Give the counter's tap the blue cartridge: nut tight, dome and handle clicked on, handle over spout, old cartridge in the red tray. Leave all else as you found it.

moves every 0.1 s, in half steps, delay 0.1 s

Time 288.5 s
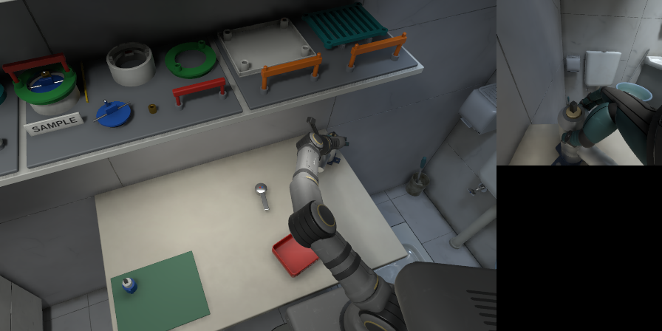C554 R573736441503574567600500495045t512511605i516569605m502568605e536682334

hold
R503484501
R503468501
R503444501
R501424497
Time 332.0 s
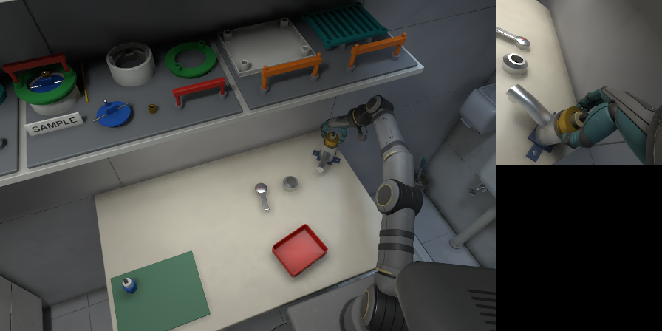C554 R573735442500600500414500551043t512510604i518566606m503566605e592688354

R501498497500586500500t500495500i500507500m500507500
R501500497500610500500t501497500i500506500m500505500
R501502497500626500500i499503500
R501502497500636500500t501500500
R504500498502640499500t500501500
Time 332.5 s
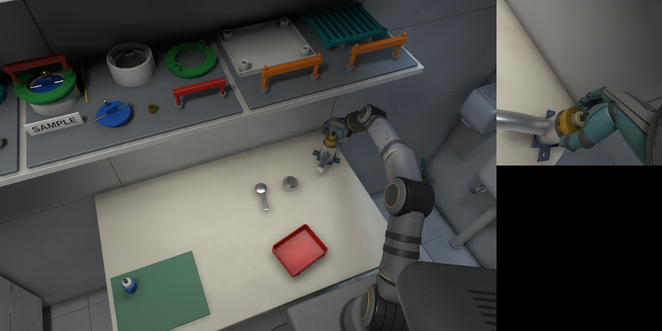C554 R573735442501600499453502588054t513506605i518573606m503572605e589671345

R503496501502642499500
R502492504504642498500
R500488504505644496500
R500488504504640494500t500504500i500497500m500496500
R497490504504626494500t500505500i500496500m500495500
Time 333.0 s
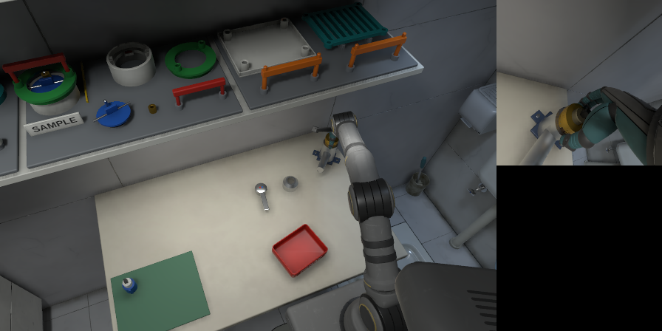C554 R574736442498600498543503590053t513507605i517572606m503572605e564669342

R496494502502610495500i500496500m500495500
R496498500501592497500t500499500i500496500m500495500
R496502497499562498500t500499500i500495500m500495500
Ri500495500m500495500
Ri500495500m500499500
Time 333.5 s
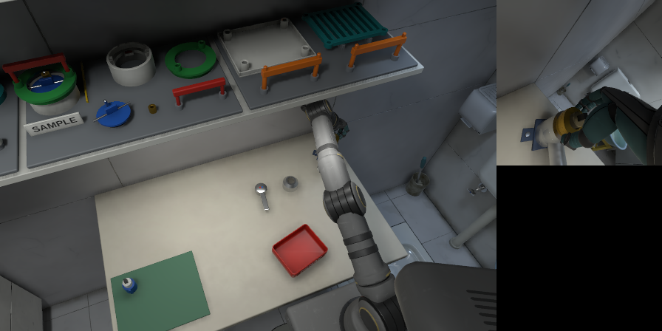C554 R574734443499600500592500539044t512508605i517566606m503565605e558688351

R498502496500502500500t501508499i500495499m500497499
R497500499500496500500t501519498i500488498m500494498
R497500499500488500500t502529494i499481496m500490497
R498500501500462500500t502529493i499480495m500489497
R500500500500432500500t503530492i499478494m501487496
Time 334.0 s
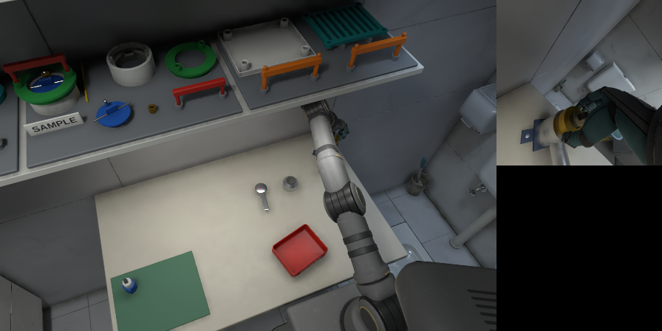C554 R574735442500600500594500535040t512512604i518565605m503564605e558689352

R499500498500404500500
R499500498500382500500m501488497
R498502496500370500500t502530492
R496502497500364500500
R496502497500362500500
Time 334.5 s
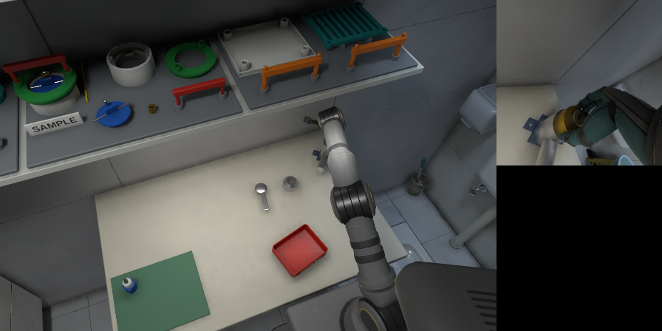C554 R574735442500600499557501582039t514512605i517564605m503563605e560672343

R496502497500360500500
R496500497500360500500
R499500498501360502500
R499498498502364504500
R502498499503372505500
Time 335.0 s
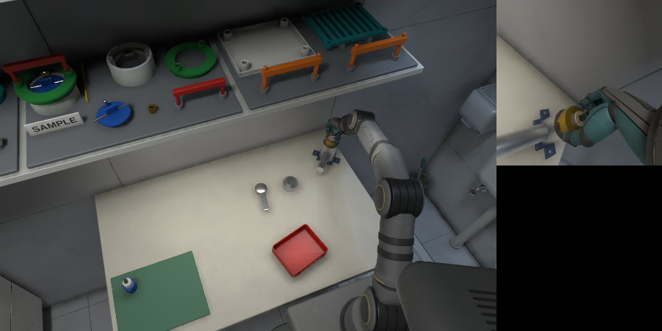C554 R573735442502600499469502595039t512513604i517565605m503564605e584668343

R502498499501384506500
R504498498500418504500
hold
R505496496
R503494496
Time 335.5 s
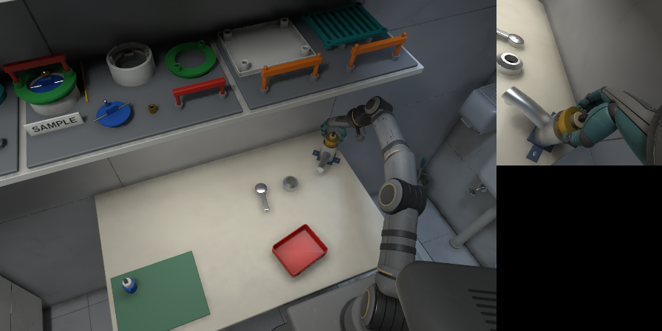C554 R573734442501600500416500554039t511512604i517564605m503563605e592686353

hold
hold
hold
hold
R502484499t504528493i500481496
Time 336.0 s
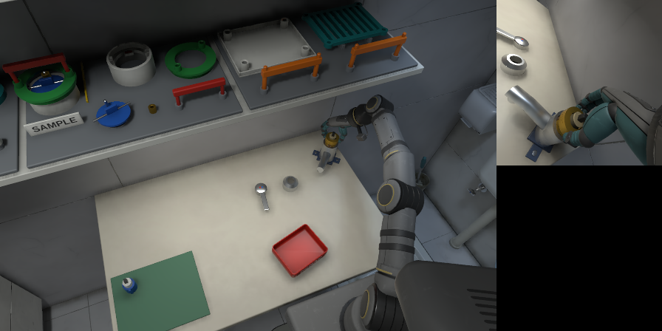C554 R573734442501600500414500551039t511512604i517564605m503563606e592687353

R504472498500500500500t504526494i500483496m500489497
R503456496t504525494m500490497
R502446499t503524495i499484496
R500444500t502523495m501491497
R500448500
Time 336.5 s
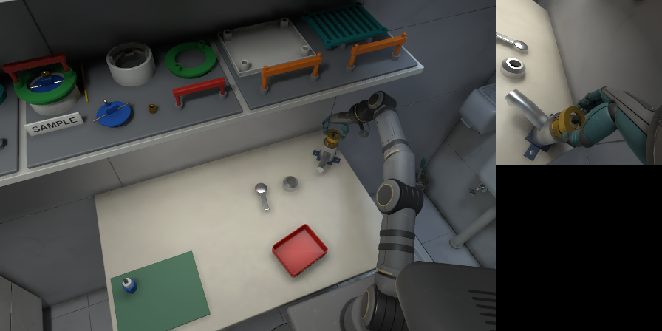C554 R573729442501600500414500551039t513511605i518564605m503563605e592687353

R500462500i499485497m501492498
R499474498
Rt501523496
R500492500t501522496
hold
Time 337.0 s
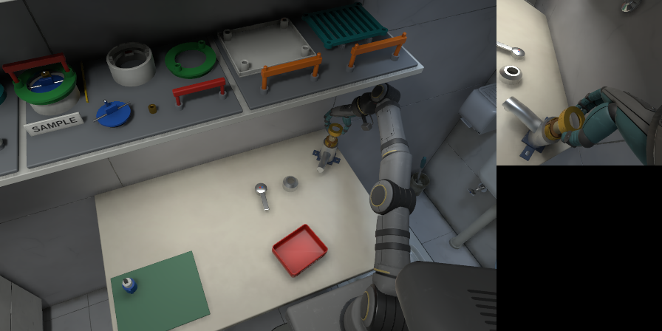C554 R573722442500600500414500552039t513511604i518564605m503563605e589690355

hold
hold
hold
hold
R504496489
R507494472500502500500
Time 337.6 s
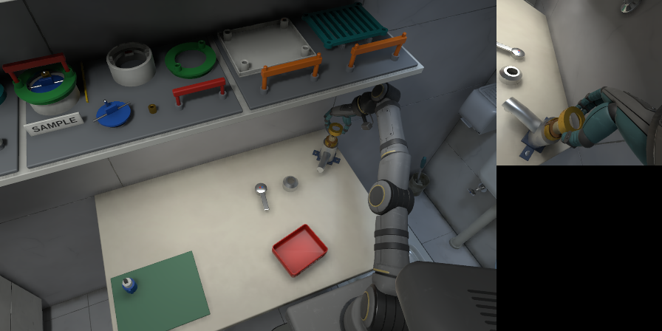C554 R573721442500600500414500551040t513511604i518564605m503563605e588691355

R509492458500504500500
R510492451500506500500
R510494447
R516508426499508498500
R522528401501512497500
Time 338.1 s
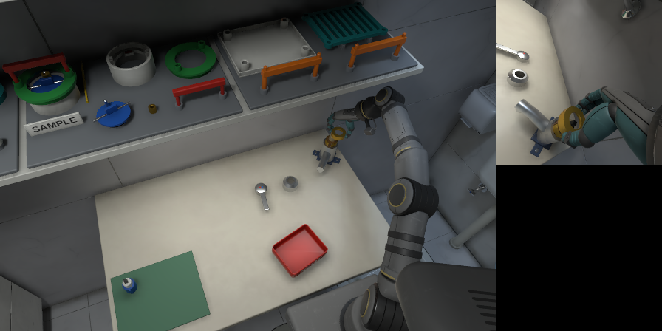C554 R575720436501600501415500553040t513511604i518564605m503563605e595674346

R525560387500514496500
R524590385500516496500
R521612398498516496500
R518622410498514496500
R515622424498512496500
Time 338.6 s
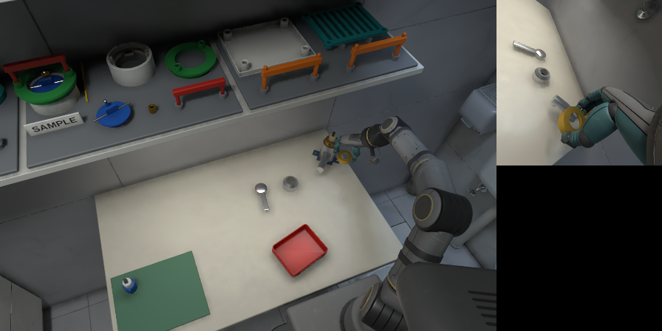C554 R579731417503600502421501561040t513511604i518564605m503563605e598658329

R512616437498510496500
R509604454498508496500
R504588471
R502564486
R500544496
